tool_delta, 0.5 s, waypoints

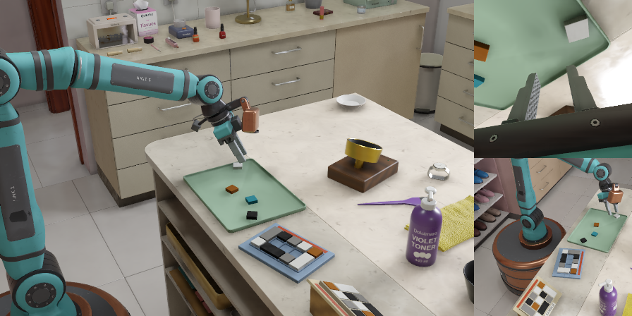R -10 781 1488, 44 90 -5, 9 1 100, 35. Camera 849, -1 47 88, 100 3 0

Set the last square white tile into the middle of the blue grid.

R531540527494501490500
